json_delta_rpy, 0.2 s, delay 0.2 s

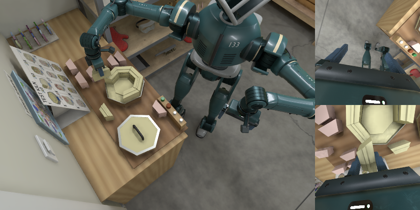R 400 -488 998, 0 0 -100, 55 83 0, 39. L 380 201 1075, 0 0 -100, 0 -100 0, 110. Base. Camera 831 69 1872, -41 -21 -89, -48 88 2

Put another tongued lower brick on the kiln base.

{"right": {"position": {"x": 7.2, "y": 21.3, "z": -0.2}, "rotation": {"roll": -0.2, "pitch": 0.0, "yaw": -11.2}, "grip": 0.27}}
